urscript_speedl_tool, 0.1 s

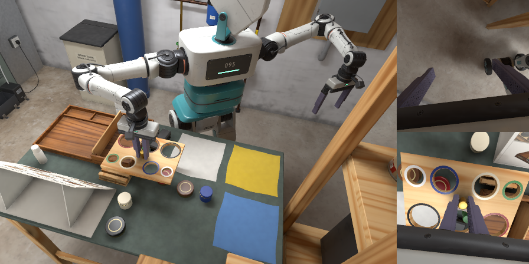R -157 754 582, 0 100 0, -97 0 24, 19. L 659 746 898, 0 100 0, -93 0 -37, 128. Base. Camera 898, 5 73 69, 100 -7 0

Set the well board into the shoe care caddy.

speedl(in_tool([-0.053, 0.187, 0.002, 0.00, 0.00, 0.00]), a=5) # right
rq_move(255) # right
speedl(in_tool([0.000, 0.000, 0.000, 0.00, 0.00, 0.00]), a=5) # left
rq_move(0) # left
set_base([0.000, 0.000, 0.00])
